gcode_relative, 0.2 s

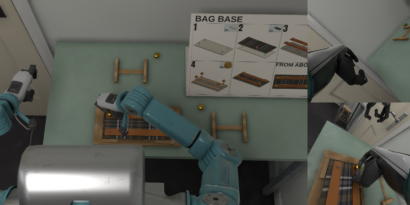R 447 38 30, 0 0 -100, 49 87 0, 5, tips 18 32 106, 19 60 108, 7 45 63. L 504 274 119, 41 -7 -91, -89 16 -42, 19, tips 17 -23 106, 17 -70 108, 6 -43 74. Base. Camera -52 -124 1310, 39 2 -92, 3 -100 -1

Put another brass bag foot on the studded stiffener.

T1 G91 G1 X0.3 Y0.1 Z-4.2 A0.0 B0.0 C0.0 S0.0
T2 G91 G1 X0.0 Y0.0 Z0.0 A0.0 B0.0 C0.0 S18.8
